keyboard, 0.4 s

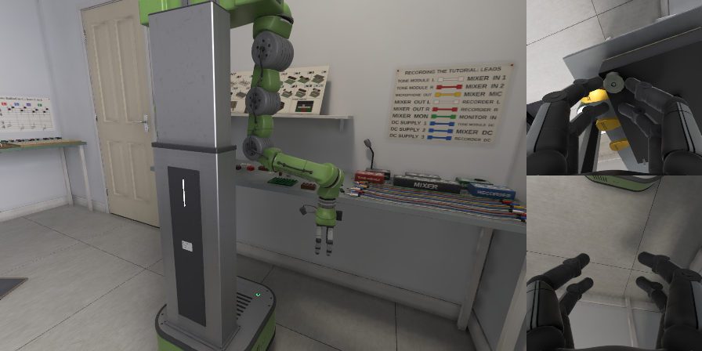R 223 447 781, 0 100 0, 23 0 97, 60, tips 18 -38 147, 18 38 147, -18 38 147, -18 -38 147. L -604 240 1528, 5 100 -5, 72 0 69, 26, tips 19 21 146, 18 -22 147, -18 -14 145, -18 14 144. Base. Camera 1107, 1 24 97, 100 -2 0

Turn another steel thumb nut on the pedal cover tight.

L> d4 w14 q46 z8 thumb 0 2 0 index 0 -3 -1 middle 0 -9 2 ring 0 10 2
